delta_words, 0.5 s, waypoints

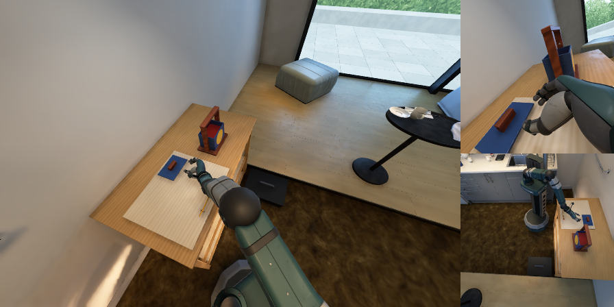R -236 730 477, -84 47 28, 31 0 95, 46, tips 15 16 124, 22 78 125, 4 78 126. Base. Head 58 52. Camera 815, 0 79 61, 100 0 0

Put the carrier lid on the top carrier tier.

R right 1 up 1 tipaway 0 close 1t500500500i500501500m500501500 B437501484 E499500
